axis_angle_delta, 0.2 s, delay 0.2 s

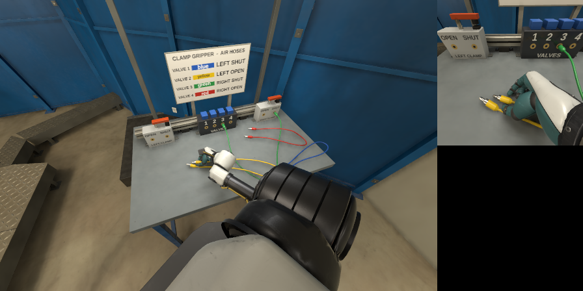R 431 -345 16, 43 40 -81, 68 -73 0, 14, tips 15 25 125, 15 64 125, 6 44 74, -10 40 67, -21 39 60. Base. Head -48 49. Camera 42 -62 688, 44 -49 -76, -74 -67 0

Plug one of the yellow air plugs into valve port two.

position: 0.0 0.1 -0.3; rotation: -0.07 -0.15 -0.99 0.2; gripper: 0.4; thumb: 0.0 0.8 0.0; index: 0.0 -0.6 0.0; middle: 0.0 0.0 0.0; ring: 0.0 0.0 0.0; little: 0.0 0.0 0.0
base: 0.0 0.0 0.0
